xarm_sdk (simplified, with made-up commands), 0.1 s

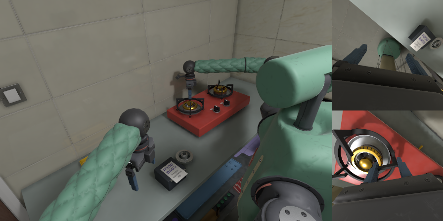R 598 -685 165, 0 -1 -100, 31 -95 1, 50. L 486 145 319, 0 0 -100, 0 -100 0, 110. Base. Camera 193 521 863, 38 -75 -54, -91 -40 -7
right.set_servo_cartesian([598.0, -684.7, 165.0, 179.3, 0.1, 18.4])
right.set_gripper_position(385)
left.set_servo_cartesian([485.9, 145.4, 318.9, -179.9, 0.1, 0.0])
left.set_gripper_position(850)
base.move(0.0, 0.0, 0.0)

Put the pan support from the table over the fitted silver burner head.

right.set_servo_cartesian([599.1, -684.9, 161.1, 181.0, 0.7, 18.4])
right.set_gripper_position(306)
left.set_servo_cartesian([486.0, 145.5, 318.9, -179.9, 0.1, 0.0])
